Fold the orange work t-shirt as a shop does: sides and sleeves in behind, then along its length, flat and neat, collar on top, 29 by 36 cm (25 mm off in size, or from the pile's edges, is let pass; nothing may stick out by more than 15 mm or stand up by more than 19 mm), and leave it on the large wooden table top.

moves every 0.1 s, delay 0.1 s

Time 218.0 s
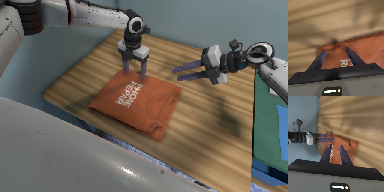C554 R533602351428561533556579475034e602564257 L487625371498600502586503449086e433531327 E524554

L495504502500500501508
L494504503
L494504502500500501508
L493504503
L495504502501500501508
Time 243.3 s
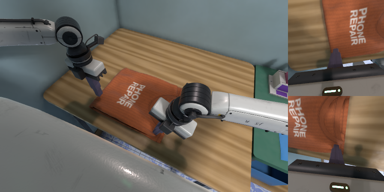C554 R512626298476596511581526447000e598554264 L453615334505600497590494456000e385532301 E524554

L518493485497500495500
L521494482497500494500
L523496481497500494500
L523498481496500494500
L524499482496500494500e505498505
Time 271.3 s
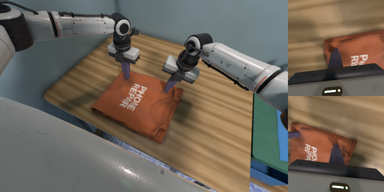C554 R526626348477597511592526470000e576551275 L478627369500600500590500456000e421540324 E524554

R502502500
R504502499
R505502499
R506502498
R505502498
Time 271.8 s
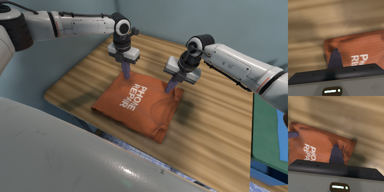C554 R527626348476597511592526470000e577551275 L478627369500600500590500456000e421540324 E524554

R506502498
R507502497
R508502497
R508502497
R508503497
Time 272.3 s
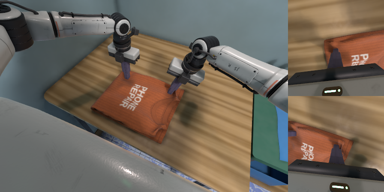C554 R530627346476597511592526470000e581551274 L478627369500600500590500456000e421540324 E524554

R508503496
R508503496
R509503497
R508503497
R508503497
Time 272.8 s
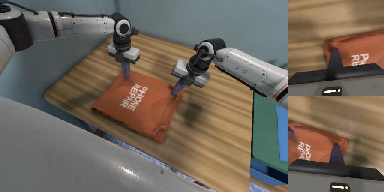C554 R535627344476596511592526470000e586552272 L478627369500600501590500456000e421540324 E524554

R508503497
R507503497
R507503497
R507504497
R507504497
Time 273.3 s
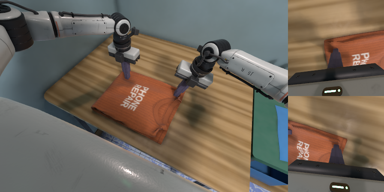C554 R537627343476596511592527470000e588552270 L479627369501600500590500456000e421540324 E524554

hold
R505503498
hold
R504504499
hold
hold
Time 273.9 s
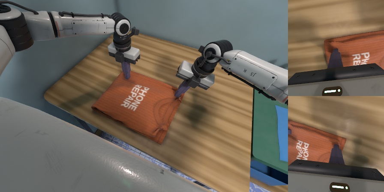C554 R538627343475596511592527470000e590552270 L479627369501600500590500456000e421540325 E524554

hold
R504503499
R506503498
R507503497
R507503497499501499500
R508503497
R508503497
R506503497
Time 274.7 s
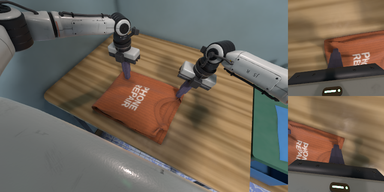C554 R540627342476596511591527469000e591552269 L479627369501600500590499456000e421540324 E524554

R505503498
R504503498
R503502499
R502502499
hold
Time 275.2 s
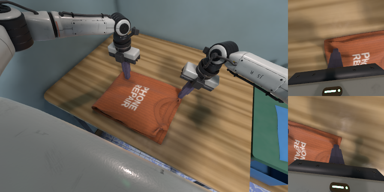C554 R542627341476596511591526469000e593552268 L479627369501600500590500456000e421540324 E524554

hold
hold
hold
R500499501
R500496501
R500492501
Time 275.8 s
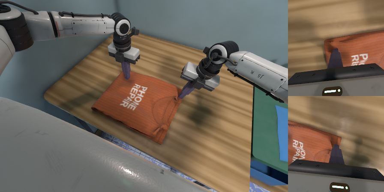C554 R542627341477597511592526469000e593552268 L479627369501600500590500456000e421540324 E524554

R499490500
R499488500
R498488500
R496488499
R495488498
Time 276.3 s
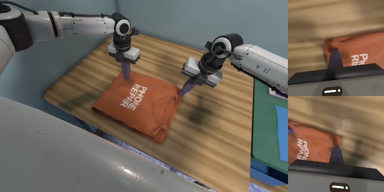C554 R542621341477597511592526469000e594549268 L479627369501600500590500456000e421540324 E524554

R494489498
R494491498
R494493499
R496495500
R498498500
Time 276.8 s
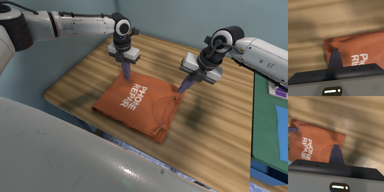C554 R538616339477597511592526469000e594546269 L479627369501600500590500456000e421540324 E524554

R499499500
hold
hold
R498501501500500501500
R495501502500501503500
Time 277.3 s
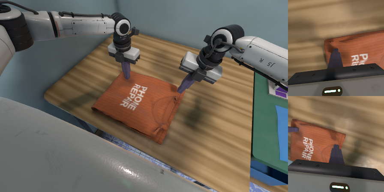C554 R538615339476596511591526469000e594546269 L479627369501600500590500456000e421540324 E524554

R492501502501502504500
R491500502501502504500
R490500502502502505500
R489501503502503506500
R489502502502503507500
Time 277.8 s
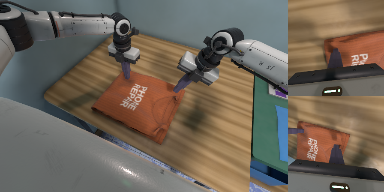C554 R533615340469594514588534467000e595548268 L479627369501600500590500456000e421540324 E524554

R488501503502503507500
R489502503502503507500
R490503503502504508500
R491505502501504508500
R492508502501503507500
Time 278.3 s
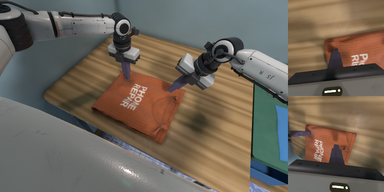C554 R528616341457588519580547462000e596553265 L479627369501600500590500456000e421540324 E524554

R493510502501502506500
R495512502501502505500
R498513501
R500513501
R501512500
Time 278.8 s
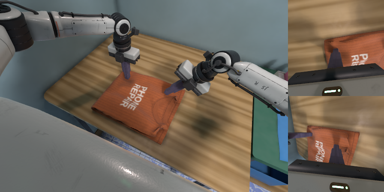C554 R525623342451584522574554460000e597559263 L479627369501600500590500456000e421540324 E524554

R500510500
R500505500
hold
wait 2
R500501501
R500502500
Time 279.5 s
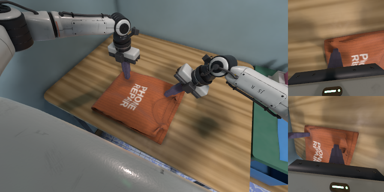C554 R525625342451584522574554460000e596560263 L479627369501600500590500456000e421540324 E524554

R501502499500500501500
R502502499
R503502499500500500500
R504502498
R505503498
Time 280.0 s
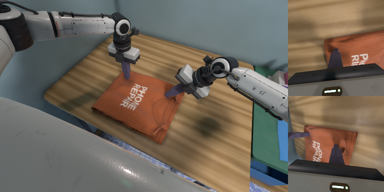C554 R526626341450584522574555461000e597561262 L479627369501600500590500456000e421540324 E524554

R505503498
R506503497
R507504496
R507504496
R508505496
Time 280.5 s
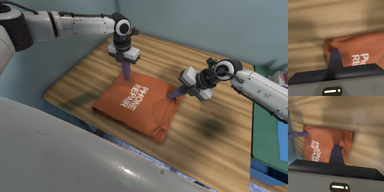C554 R529627340450583523574555461000e599561260 L479627369501600500590500456000e421540324 E524554

R509505495
R510504495
R511504494
R510505494
R510505495
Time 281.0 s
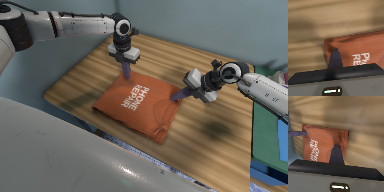C554 R533627338450583523574555461000e603562257 L479627369501600500590500456000e421541324 E524554

R511504495
R511504494
R510504495
R509504495
R509504495
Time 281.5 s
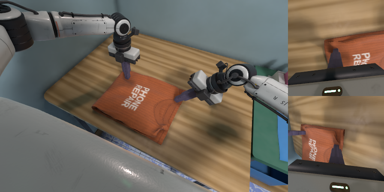C554 R537626335450583523574555461000e606561254 L479627369501600500590500456000e421540324 E524554

R509503495
R508503496
R506503497
R505502498
R504501498
